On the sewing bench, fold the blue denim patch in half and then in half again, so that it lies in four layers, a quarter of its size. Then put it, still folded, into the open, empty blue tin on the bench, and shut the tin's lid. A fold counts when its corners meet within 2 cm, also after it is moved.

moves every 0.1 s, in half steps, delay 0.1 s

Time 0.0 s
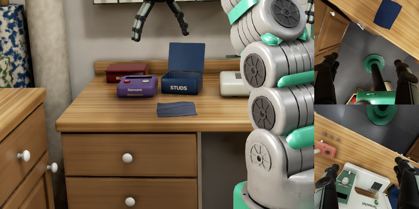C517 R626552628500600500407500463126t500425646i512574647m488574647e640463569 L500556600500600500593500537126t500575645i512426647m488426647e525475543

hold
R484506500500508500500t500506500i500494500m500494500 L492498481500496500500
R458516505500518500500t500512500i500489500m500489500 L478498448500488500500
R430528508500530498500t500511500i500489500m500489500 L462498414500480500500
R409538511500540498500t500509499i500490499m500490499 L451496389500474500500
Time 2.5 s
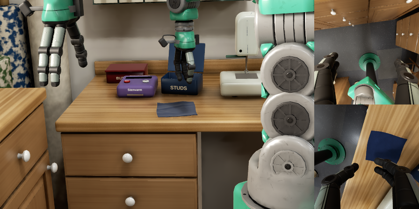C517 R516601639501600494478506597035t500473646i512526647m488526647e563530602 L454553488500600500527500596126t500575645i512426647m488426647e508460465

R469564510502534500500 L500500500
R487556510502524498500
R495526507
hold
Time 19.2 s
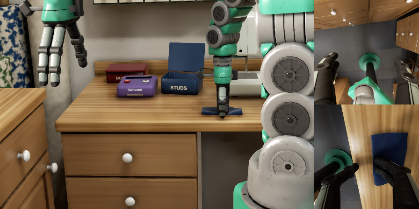C517 R547625630499600494515506599036t500473646i512526646m488526646e580516597 L454553487500600500527500596126t500575645i512426647m488426647e508460465

R500490498
R504476498i500501501m500501501
R520468496
R539474493
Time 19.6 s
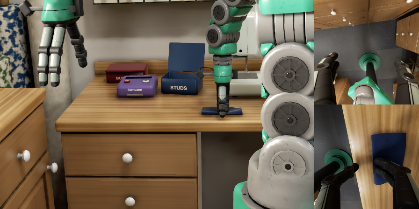C517 R548622630499600495515505599036t500473646i512526647m488526647e582513596 L454553487500600500527500596126t500575645i512426647m488426647e508460465

R549488492
R547500492
R528514497
R510526499
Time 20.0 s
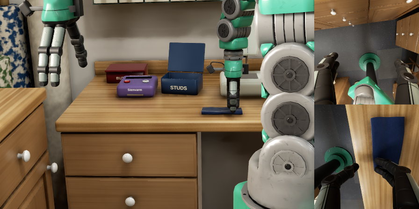C517 R557620629499600494515506599036t500473646i512526647m488527647e588509595 L454553487500600500527500596126t500575645i512426647m488426647e508460465

R500528500
R500522500
R500514500
R500504500
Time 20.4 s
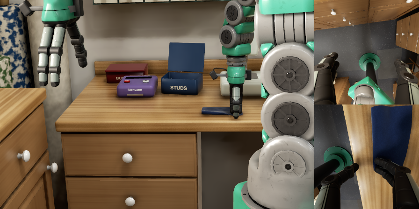C517 R558625629499600494515506599036t500473646i512526647m488526647e587512597 L454553487500600500527500596126t500575645i512426647m488426647e508460465

R500490498
R498474500500504500500
R487464510500524500500
R478466521500548500500
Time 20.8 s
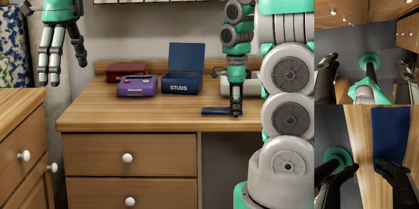C517 R558623629499600495516505599036t500473646i512526647m488527647e588510596 L454553487500600500527500596126t500575645i512426647m488426647e508460465

R469480528498568500500
R463488531500578500500
R461492531500580500500
R463494531500580500500
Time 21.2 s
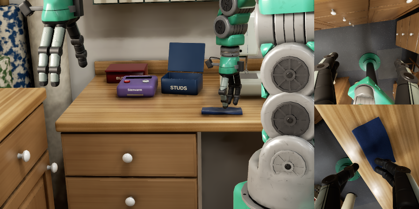C517 R551617634497600495557505582036t500473646i512526647m488527647e585510597 L454553487500600500527500596126t500575645i512426647m488426647e508460465

R462494533500582500500
R460492533502582500500
R461494531502582500500
R463494531502580502500
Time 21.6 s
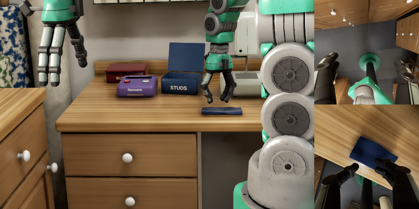C517 R543616640496600497593505537036t500473646i512526647m488527647e580514600 L454553487500600500527500596126t500575645i512426647m488426647e508460465

R469496526500568502500
R476494521500550500500
R487496512500528500500
hold
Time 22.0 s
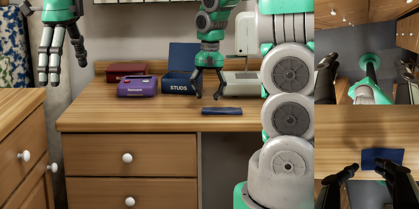C517 R537615646495600500599505489036t500473646i512526647m488527647e577518602 L454553487500600500527500596126t500575645i512426647m488426647e508460465

hold
hold
R498514496502496500500
R493528493502492500500
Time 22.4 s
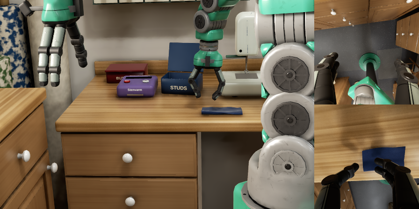C517 R536615646495600500599505485036t500473646i512526647m488527647e576518602 L454553487500600500527500596126t500575645i512426647m488426647e508460465

R495538493
R498538496500496500500
R498534498
R498526500
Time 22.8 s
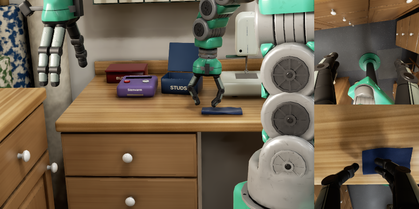C517 R535621645495600501599505489036t500473646i512526647m488527647e575522602 L454553487500600500527500596126t500575645i512426647m488426647e508460465

R500516500
R502510498502496500500
R503504488502480500500
R505504475500458500500
